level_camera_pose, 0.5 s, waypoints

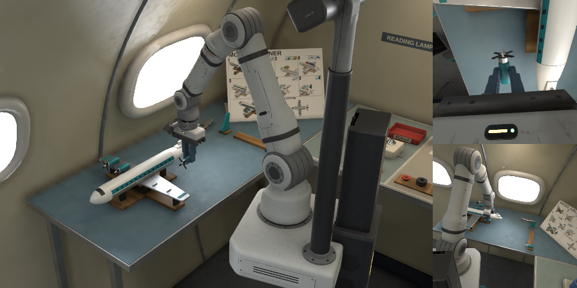R -94 973 1637, 0 100 1, -77 0 64, 18. Base. Camera 1080, 0 49 87, 100 0 0
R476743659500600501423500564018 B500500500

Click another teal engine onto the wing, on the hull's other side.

R451744635500600500423500564010
